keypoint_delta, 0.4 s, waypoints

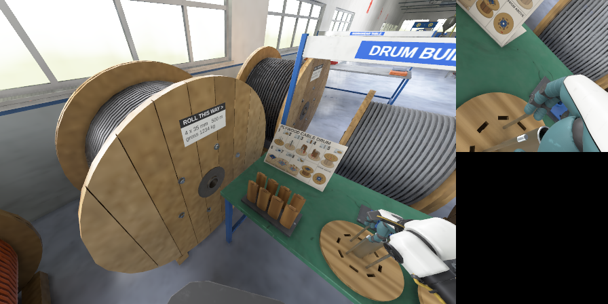R 508 562 247, -1 100 1, 50 0 86, 44, tips 15 17 124, 23 77 126, 6 77 125, -10 40 66, -21 39 60. Base. Head 12 39. Camera 1564, 0 62 78, 100 0 0

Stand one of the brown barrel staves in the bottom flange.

R499501506502500503497500495t500500500i500500500m500501500r500500499l500500500 B497498504
